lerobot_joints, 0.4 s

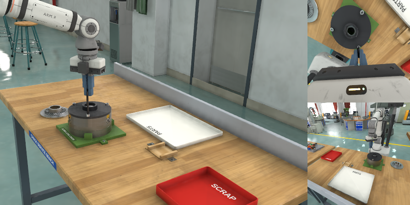R joints -3 7 102 0 71 -41, 506 22 183, 0 0 -100, 69 -72 0, 5. Torso joints 347. Camera 98 -1075 580, 49 80 -35, 86 -51 4
{"j1.pos": -3.0, "j2.pos": 6.5, "j3.pos": 102.2, "j4.pos": -0.2, "j5.pos": 71.1, "j6.pos": -40.8, "grip.pos": 5, "t1.pos": 346.9}

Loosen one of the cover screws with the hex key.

{"j1.pos": -3.0, "j2.pos": 6.3, "j3.pos": 102.5, "j4.pos": -0.2, "j5.pos": 70.8, "j6.pos": -41.0, "grip.pos": 41, "t1.pos": 346.9}
